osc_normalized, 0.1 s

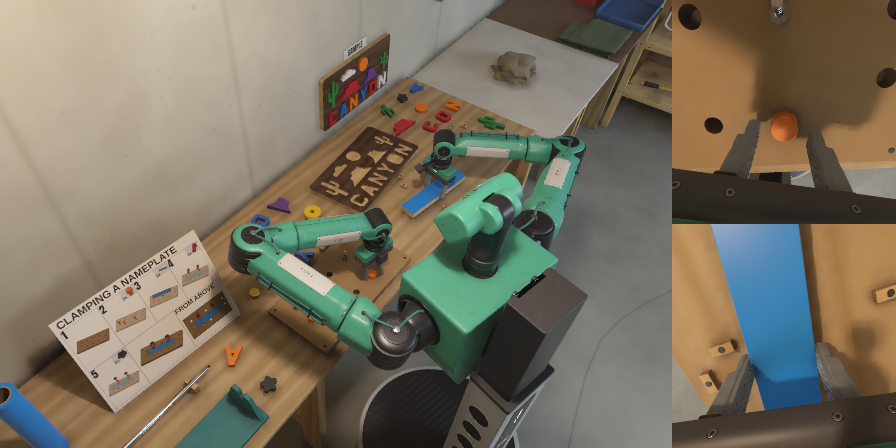R 511 -384 41, 0 1 -100, 100 6 1, 57. L 378 24 58, 1 0 -100, 0 -100 0, 46. Base. Camera -339 731 1397, 52 -41 -75, -62 -78 0

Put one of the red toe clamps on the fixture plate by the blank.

[-0.024, 0.060, 0.101, 0.000, -0.002, 0.007, 0.14, 0.098, 0.022, 0.064, 0.001, 0.002, 0.025, 0.08, 0.000, 0.000, 0.000]
